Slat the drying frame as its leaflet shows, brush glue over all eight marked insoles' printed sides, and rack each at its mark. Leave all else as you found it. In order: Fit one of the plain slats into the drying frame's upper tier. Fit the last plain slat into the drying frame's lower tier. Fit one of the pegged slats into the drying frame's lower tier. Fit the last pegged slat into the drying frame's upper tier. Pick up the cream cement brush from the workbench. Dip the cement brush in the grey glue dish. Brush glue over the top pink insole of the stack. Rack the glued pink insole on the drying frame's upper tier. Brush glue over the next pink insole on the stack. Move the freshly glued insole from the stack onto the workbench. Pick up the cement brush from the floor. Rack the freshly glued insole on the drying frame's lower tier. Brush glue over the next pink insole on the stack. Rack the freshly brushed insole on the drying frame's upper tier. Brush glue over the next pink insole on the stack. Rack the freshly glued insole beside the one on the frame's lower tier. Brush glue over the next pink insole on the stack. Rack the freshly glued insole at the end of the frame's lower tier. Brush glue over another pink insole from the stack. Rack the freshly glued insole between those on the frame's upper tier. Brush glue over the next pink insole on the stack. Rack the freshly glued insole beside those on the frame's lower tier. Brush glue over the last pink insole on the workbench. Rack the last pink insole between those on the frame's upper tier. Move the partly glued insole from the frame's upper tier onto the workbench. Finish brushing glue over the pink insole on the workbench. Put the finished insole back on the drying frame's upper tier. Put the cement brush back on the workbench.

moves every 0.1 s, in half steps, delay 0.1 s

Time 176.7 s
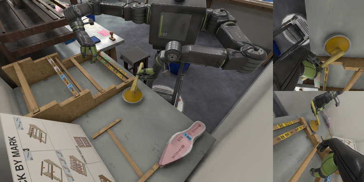C548 R433608408478594474580501440064t515507624i523586625m506586626r490540566l478539559e432572505 L501619384410535526461408492003t514461624i521442627m505443624r488444620l472435610e609579360

hold
hold
hold
hold
hold
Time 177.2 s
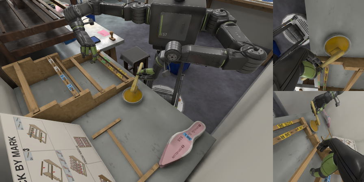C548 R433608408478594474580501440064t515507624i523586625m506586626r490540566l478539559e432572505 L501619384410535526461408492003t514461624i521442627m505443624r488444620l472435610e609579360

hold
hold
hold
hold
hold
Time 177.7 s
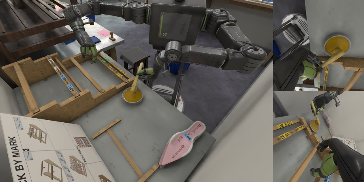C548 R433608408478594474580501440064t515507624i523586625m506586626r490540566l478539559e432572505 L501619384410535526461408492003t514461624i521442627m505443624r488444620l472435610e609579360

hold
hold
hold
hold
hold
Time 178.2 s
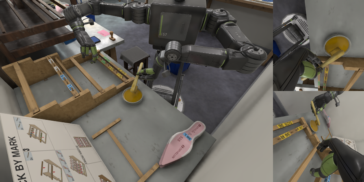C548 R433608408478594474580501440064t515507624i523586625m506586626r490540566l478539559e432572505 L501619384410535526461408492003t514461624i521442627m505443624r488444620l472435610e609579360

hold
hold
hold
hold
hold
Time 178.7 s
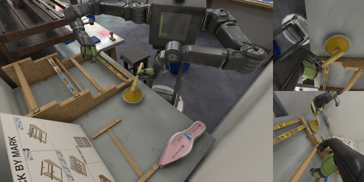C548 R433608408478594474580501440064t515507624i523586625m506586626r490540566l478539559e432572505 L501619384410535526461408492003t514461624i521442627m505443624r488444620l472435610e609579360

hold
hold
hold
hold
hold
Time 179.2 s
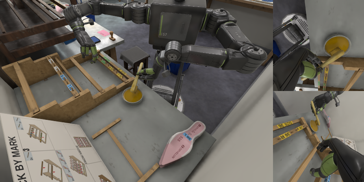C548 R433608408478594474580501440064t515507624i523586625m506586626r490540566l478539559e432572505 L501619384410535526461408492003t514461624i521442627m505443624r488444620l472435610e609579360

hold
hold
hold
hold
hold
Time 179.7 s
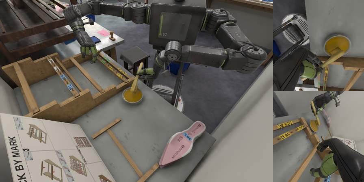C548 R433608408478594474580501440064t515507624i523586625m506586626r490540566l478539559e432572505 L501619384410535526461408492003t514461624i521442627m505443624r488444620l472435610e609579360

hold
hold
hold
Le496472499
Re502500501 L502498501e496442499
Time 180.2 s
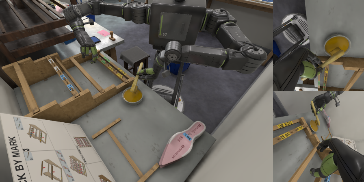C548 R433608408478594474580501440064t515507624i523586625m506586626r490540566l478539559e432572505 L501619385410535526461408491003t514461624i521442627m505443624r488444620l472435610e609577360

L502496501e497430500
Le495432503
Le485432508
L502498501e486436509
L502498501500498500500e485444511
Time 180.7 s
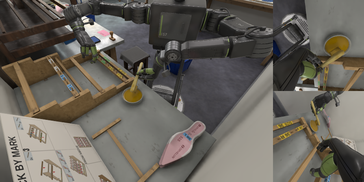C548 R433608408478594474580501440064t515507624i523586625m506586626r490540566l478539559e432572505 L501619385410535526461408492003t514461624i521442627m505443624r488444620l472435610e607559361

Le491466508
hold
hold
hold
hold
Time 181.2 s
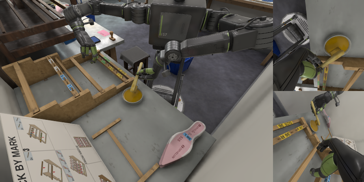C548 R433608408478594474580501440064t515507624i523586625m506586626r490540566l478539559e432572505 L501619385410535525461408491003t514461624i521442627m505443624r488444620l472435610e606555362

hold
hold
hold
hold
hold
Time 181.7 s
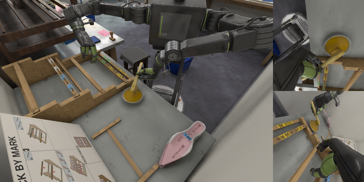C548 R433608408478594474580501440064t515507624i523586625m506586626r490540566l478539559e432572505 L501619384410536525461408491003t514461624i521442627m505443624r488444620l472435610e606555362

hold
hold
hold
hold
hold
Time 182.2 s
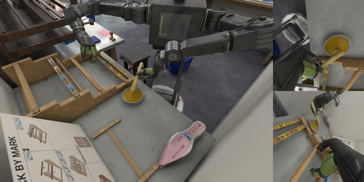C548 R433608408478594474580501440064t515507624i523586625m506586626r490540566l478539559e432572505 L501619384410536525461408491003t514461624i521442627m505443624r488444620l472435610e606555362

hold
hold
hold
hold
hold
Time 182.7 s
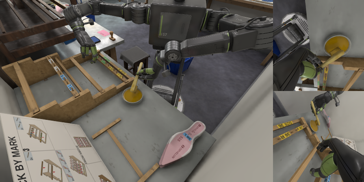C548 R433608408478594474580501440064t515507624i523586625m506586626r490540566l478539559e432572505 L501619384410536525461408491003t514461624i521442627m505443624r488444620l472435610e606555362

hold
hold
hold
hold
hold
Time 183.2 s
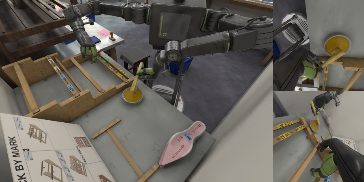C548 R433608408478594474580501440064t515507624i523586625m506586626r490540566l478539559e432572505 L501619384410536525461408491003t514461624i521442627m505443624r488444620l472435610e606555362

R518498489501502498500t500510500i500490500m500490499 L509490481497494500500
R535498472503502497500t500505500i500497500m500498499r500500499 L514482459494484500500
R558500452504504495500t501515499i500493500m500493499r500500497l501500499 L521474436493476499500
R574502437502506494500t500504500i500495500m500495500r500500499l501500500 L524468420493470499500
R580500429504508493500t500503500i500495500m500496500r500500501 L527466412492466501500
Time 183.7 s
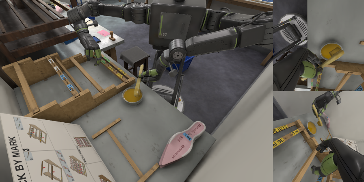C548 R444609398481595476578500437045t515519624i523579625m506579625r490540565l479539559e429573495 L505614371407537508463408489003t514461624i521442627m505443624r488444620l472435610e612550363

R583500429505508491500t500500501i500496500m500496500l500500501 L528468410490464499500
R583502429504508493500t500510499i500496500m500496500r500500499l500500499 L524472415491464498500
R583502432504506493500t500501500i500498500m500498500r499500500l500500501e492498408 L523476419494464498500e505468512
R586504437502504494500t500509498i500495499m500495499r500500499l500500499e498496411 L522482423496464499500
R593506446t500496500i500501500m500501500r500500501l500500501e503498415 L519486426496464499500
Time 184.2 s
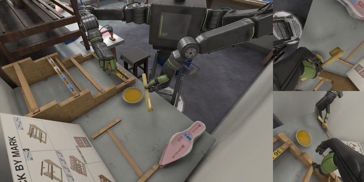C548 R466610379486597482573498432036t515523624i523573625m506573625r490540565l479539559e426573471 L512607346411537474466407483003t514461624i521442627m505443624r488444620l472435610e615542367

R602512462496496502500 L519492429497464497500
R606516479492488506500 L519494432497464497500
R609522497488482511500 L517496435498462499500
R608524510485480514500 L516500437498462499500
R609526515485478514500 L516502437500464497500
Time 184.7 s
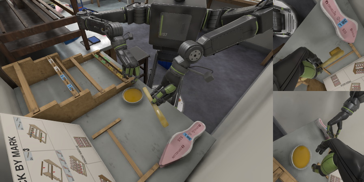C548 R494615374481594473581499441040t515520624i523574625m506575625r490540566l479539560e429575452 L517606326426538445472407474003t514461624i521442627m505443624r488444620l472435610e611539368

R609526515485476514500e525508429 L513502437500464497500
R607526514484478515500e536510420 L513504440501464498500e466504499
R609526515486478517500 L513502445500468500500
R608524510484478515500 L511496460498476499500
R606526500483480514500 L510504477498486499500
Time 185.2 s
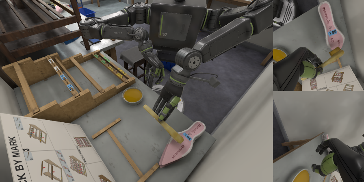C548 R523622376476586455591504459040t515520624i523574625m506575625r490540566l479539560e441579429 L521607309446539425480408467003t514461624i521442627m505443624r488444620l472435610e603540367

R602518480477484512500 L504496490500494500500
R595514461472488510500 L501498498500498500500
R584508443469492508500 L500498503
R573502428469496505500e570520450
R567498420469498502500
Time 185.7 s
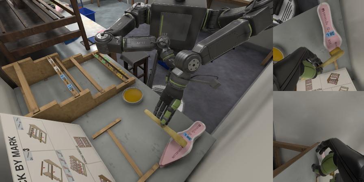C548 R548625363475570433594503467040t515520624i523574625m506575625r490540566l479539560e462587409 L521607308448539424481408466003t514461624i521442627m505443624r488444620l472435610e602540367

R565498416466498502500
R562500416466498502500
R561500418466500502500
R562498416466500502500e571524480
R562500416466498502500e574528485
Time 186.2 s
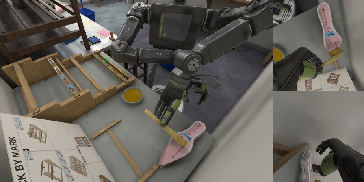C548 R567625339474546415595495468040t515520624i523574625m506575625r490540566l479539560e482594401 L521607308448539424481408466003t514461624i521442627m505443624r488444620l472435610e602540367

R557506417469498502500e572554499
R546514423473498500500e569574512
R522526442483500501500e548558515
R500534463
R492522482
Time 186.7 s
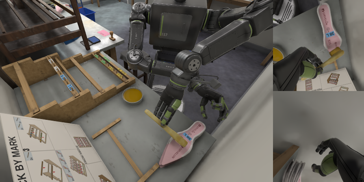C548 R578629322474528408595491470040t515520624i523574625m506575625r490540566l479539560e498607403 L521607307448539424481408466003t514461624i521442627m505443624r488444620l472435610e602540367

hold
hold
hold
hold
hold
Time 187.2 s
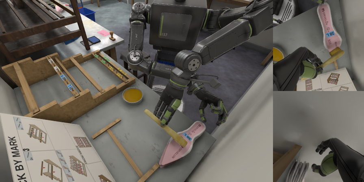C548 R577631321474528408595490470040t515520624i523574625m506575625r490540566l479539560e498608403 L521607308448539424481408467003t514461624i521442627m505443624r488444620l472435610e602540367

R496498502 L497496503
R495498503
hold
R497496503
hold
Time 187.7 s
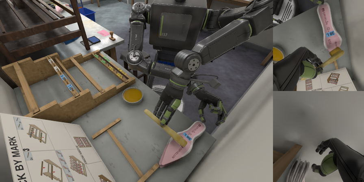C548 R576631321474528408595491470040t515520624i523574625m506575625r490540566l479539560e497608403 L521607308448539424481408467003t514461624i521442627m505443624r488444620l472435610e602540367

hold
hold
hold
hold
hold
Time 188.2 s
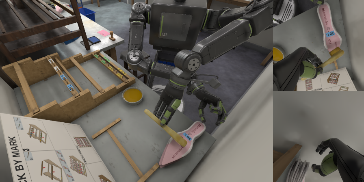C548 R576631321474528408595491470040t515520624i523574625m506575625r490540566l479539560e497608403 L521607308448539424481408467003t514461624i521442627m505443624r488444620l472435610e602540367

hold
hold
hold
hold
hold
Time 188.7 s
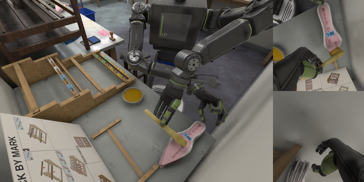C548 R576631321474528408595491470040t515520624i523574625m506575625r490540566l479539560e497608403 L521607308448539424481408467003t514461624i521442627m505443624r488444620l472435610e602540367

hold
hold
hold
hold
hold
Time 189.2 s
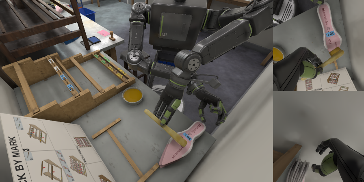C548 R576631321474528408595491470040t515520624i523574625m506575625r490540566l479539560e497608403 L521607308448539424481408467003t514461624i521442627m505443624r488444620l472435610e602540367

hold
hold
hold
hold
hold
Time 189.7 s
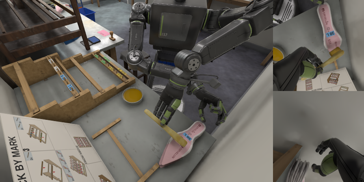C548 R576631321474528408595491470040t515520624i523574625m506575625r490540566l479539560e497608403 L521607308448539424481408467003t514461624i521442627m505443624r488444620l472435610e602540367

hold
hold
hold
hold
hold
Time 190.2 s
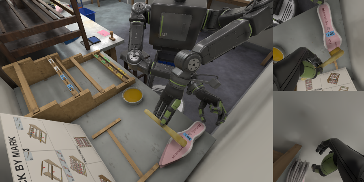C548 R576631321474528408595491470040t515520624i523574625m506575625r490540566l479539560e497608403 L521607308448539424481408467003t514461624i521442627m505443624r488444620l472435610e602540367

hold
R499506502
R500514500
R500518500
R499518502
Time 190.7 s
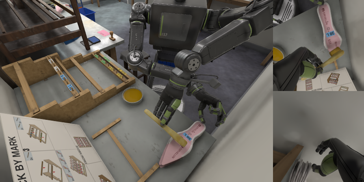C548 R577633321474528408595491470040t515520624i523574625m506575625r490540566l479539560e498609404 L521607308448539424481408467003t514461624i521442627m505443624r488444620l472435610e602540367

hold
R497502503
Rt502499501
Rt503498501
hold
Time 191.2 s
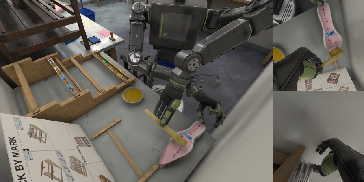C548 R577635321474528408595491470039t513520624i523574625m506575625r490540566l479539560e498610404 L521607308448539424481408467003t514461624i521442627m505443624r488444620l472435610e602540367

R497500500t504498501
R497502500
R497504500
Rt505498500
hold
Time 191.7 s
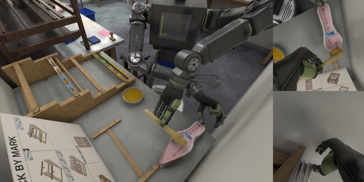C548 R577635321474528408595491470040t513520625i523574625m506575625r490540566l479539560e498610404 L521607308448539424481408467003t514461624i521442627m505443624r488444620l472435610e602540367

Rt506498500
L499498502
Rt507498500
L499498504499500502500
Rt508498500 L502498510495500503500
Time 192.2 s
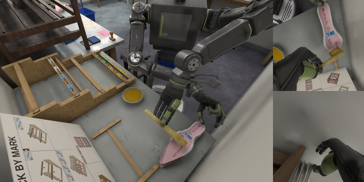C548 R577635321474528408595491470040t513519624i523574625m506575625r490540566l479539560e498610404 L521607308448538424481408467003t514461624i521442627m505443624r488444620l472435610e602540367

Rt508498501 L510500516489498509500e521494500
L516502527485498514500e535496499
Rt508498501 L518502534481498518500e542502497
L518502540477498520500e548514494
L518506540477498520500e552534487
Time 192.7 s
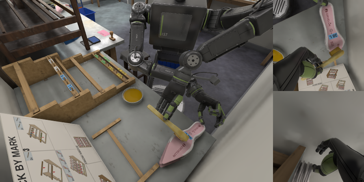C548 R577635321474528408595491470040t514519624i523574625m506575625r490540566l479539560e499610404 L525607315445519419495402481003t514461624i521442627m505443624r488444620l472435610e612540367

Rt509498500 L518508537479498521500e551554481
L513512530480498520500
L507522519487500512500
L501532508
L495540506
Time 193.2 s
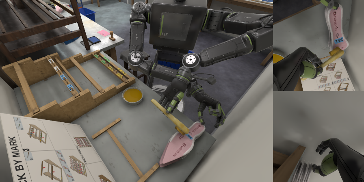C548 R577635321474528408595491470041t514519624i523574625m506575625r490540566l479539560e498610404 L528613321444500417508401494003t514461624i521442627m505443624r488444620l472435610e620553363

Rt509499501 L498536499e492526493
L518520476e517520499
Rt510498501 L535504454e541524501
L543498445t502495499m499499502r499501502e544520504
L534500458t502493498m498498502r499502501e536518505
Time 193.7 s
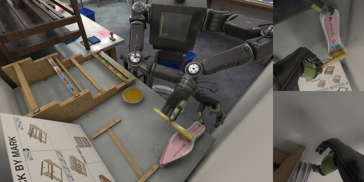C548 R577635321474528408595491470041t515519625i523574625m506575625r490540566l479539560e499610404 L534618313444500417508400494004t513461624i521443627m505442625r488442621l472435610e626559363

L499498502t503490497m497498503r500504501e504520498
L464496541t504487495m499499500
R493504502500500497500t510499500 L450498560t505484494m501501499r501504499
L462498547t506482493r501504497
L497498500
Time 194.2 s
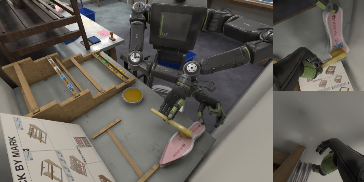C548 R577635321474527407595491471040t515520625i523574625m506575625r490540566l479539560e498610404 L528618320444500417508400494004t514460624i521443627m503441626r487442623l472435610e622563361

R499506502t509498500 L530498457e524494505
Rt509497500 L543498439e533492508
L531498455e522496506
L496498502e500500500
L465498544e476502495
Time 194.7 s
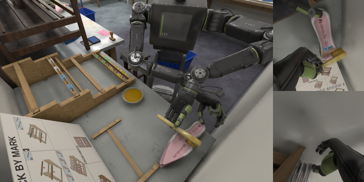C548 R577635321474527407595491471041t515518624i523574625m506575625r490540566l479539560e498610404 L534618311444500417508400494003t514460624i521442627m504441626r487441622l472435610e627562363

Rt510499500 L450498560e457504492
L458498543505498497500
L482496490512498489500
L509496441519500482500
L520494419521500482500
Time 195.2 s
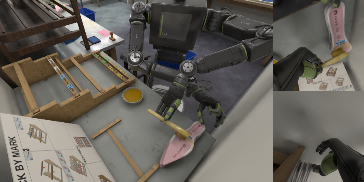C548 R577635321474527407595491471040t515519624i523574625m506575625r490540566l479539560e498610405 L527618313445511417500401487003t514460624i521442627m504440626r487441622l472435610e618557362

L513494434517500486500e476468506
L484496491511500491500e465478504
L459498544e459488501
L448498566503500497500
Rt510499500 L459498550503500497500
